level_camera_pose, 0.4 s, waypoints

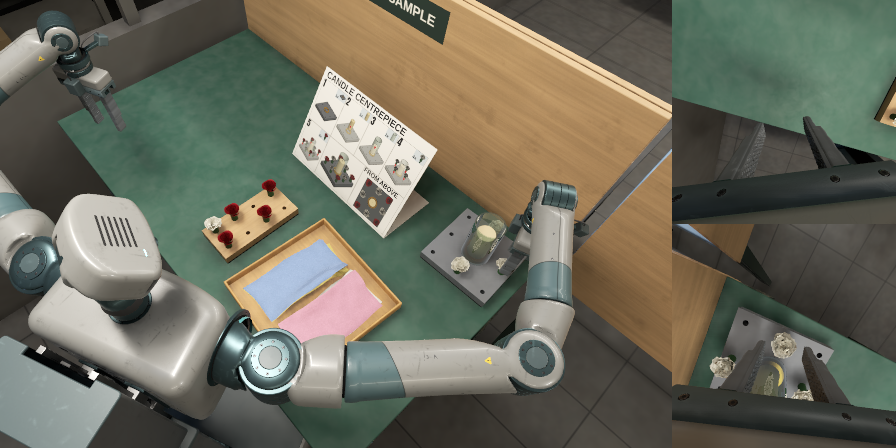R 447 977 524, 0 100 0, -49 0 -87, 60. L -594 839 860, 0 100 0, 92 0 -38, 61. Base. Camera 1078, 1 84 54, 100 -1 0
R612744381500600500451500413060 L352710465500600500592500462061 B500500500

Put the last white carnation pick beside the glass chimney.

R611726381500600500451500413060 L352710465500600500592500461061
